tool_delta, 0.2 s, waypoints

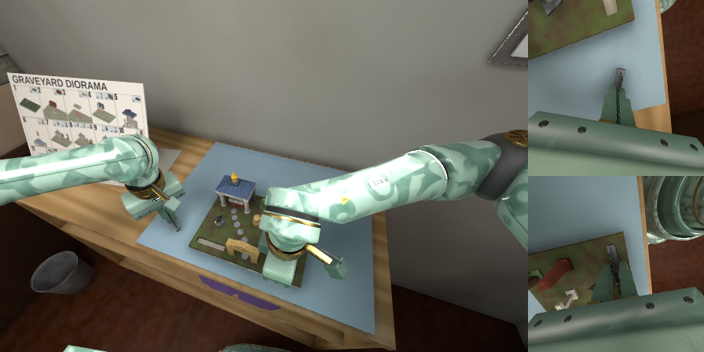R 37 436 137, 0 100 0, -32 0 -95, 13. L -242 447 260, 0 100 0, -76 0 -64, 2. Base. Camera 1282, 0 74 67, 100 0 0

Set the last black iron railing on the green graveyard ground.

R501500496 L501500497500500499498 B500500500
